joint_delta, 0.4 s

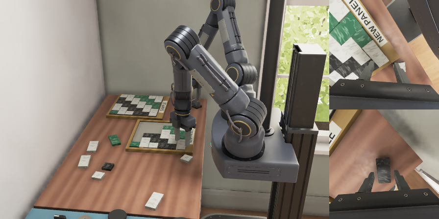R joints 43 21 -5 121 -28 26 18, 275 -446 41, 0 0 -100, -67 -74 0, 52. L joints -22 46 18 124 -54 38 -45, 299 14 58, 0 3 -100, -74 67 1, 52. Torso joints 528. Base. Camera 189 1340 864, 12 -89 -44, -99 -13 -2

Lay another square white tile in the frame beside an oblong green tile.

R500500500499500500500500 L506455400605437384665500
